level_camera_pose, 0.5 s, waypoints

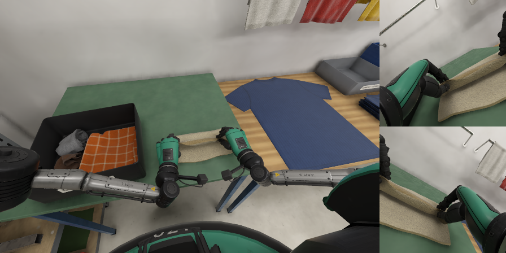R 128 507 366, -30 73 62, -14 -68 72, 2, tips 13 33 126, 23 49 125, 6 52 126, -10 43 56, -22 42 51. L -51 505 332, 4 72 69, 14 68 -72, 5, tips 18 -34 124, 24 -54 127, 6 -54 126, -10 -43 56, -22 -42 51. Base. Head -11 49. Camera 1411, 0 77 64, 100 -1 0
R532627341470573562486432572002t500500500i500500500m500500500r500500500l500500500 L487626333504572569514568428005t500500500i500500500m500500500r500500500l500500500 B500500500 E500500

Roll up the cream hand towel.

R533628340472578556484438577045t503483498i500529499m500527498r500498507l500498506 L487627332505577564516562423045t496518500i499475498m500475499r500503507l501502505
